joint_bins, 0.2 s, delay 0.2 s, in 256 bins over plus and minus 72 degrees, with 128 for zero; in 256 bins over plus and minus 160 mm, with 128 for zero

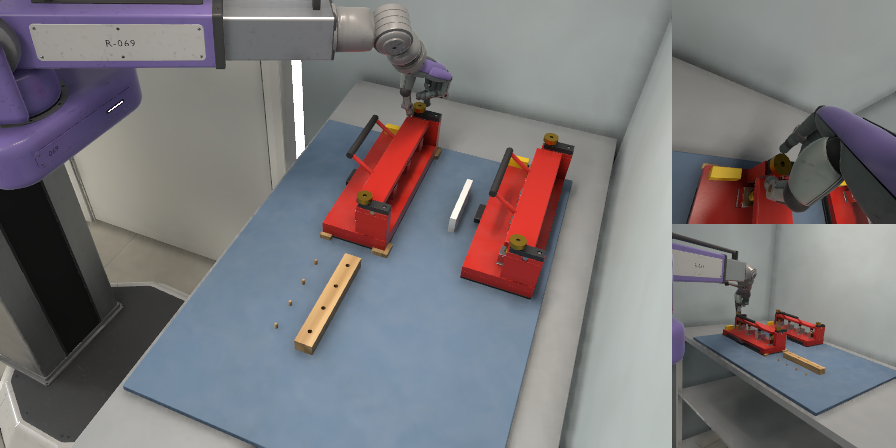R joints -34 86 159 22 -57 -40, 605 468 125, 0 -1 -100, 39 92 -1, 16, tips 15 22 122, 16 72 123, 6 35 86, -9 31 78, -19 32 70. Torso joints 668. Base. Camera 943 -557 820, -33 64 -69, 89 46 0

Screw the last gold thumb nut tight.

129 128 141 131 119 116 48 128 128 128 128 128 128 128 128 128 128 128 128 128 128 128 128 128 128 128
